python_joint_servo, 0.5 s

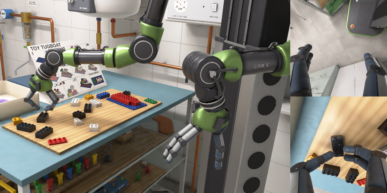R joints 23 6 80 8 -47 168, 531 -399 54, -1 0 -100, -97 24 1, 21, tips 0 -20 129, 12 18 130, -12 18 130. L joints 1 -50 136 0 -109 -1, 149 222 140, 28 0 -96, -96 0 -28, 126, tips 0 75 145, 12 -74 147, -12 -74 147. Torso joints 724. Base. Camera 470 819 529, -28 -90 -32, -96 28 5
right.servo_j([0.397, 0.104, 1.404, 0.134, -0.825, 2.926])
right.gripper.move(0.021)
right.move_thumb(0.000, -0.020, 0.129)
right.move_index(0.012, 0.018, 0.130)
right.move_middle(-0.012, 0.018, 0.130)
left.servo_j([0.015, -0.878, 2.373, -0.007, -1.911, -0.016])
left.gripper.move(0.126)
left.move_thumb(0.000, 0.075, 0.145)
left.move_index(0.012, -0.074, 0.147)
left.move_middle(-0.012, -0.074, 0.147)
torso.move(0.724)
base.move(0.000, 0.000, 0.000)

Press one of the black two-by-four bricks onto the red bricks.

right.servo_j([0.398, 0.113, 1.323, 0.146, -0.747, 2.910])
right.gripper.move(0.013)
right.move_thumb(0.000, -0.015, 0.129)
right.move_index(0.012, 0.014, 0.130)
right.move_middle(-0.012, 0.014, 0.130)
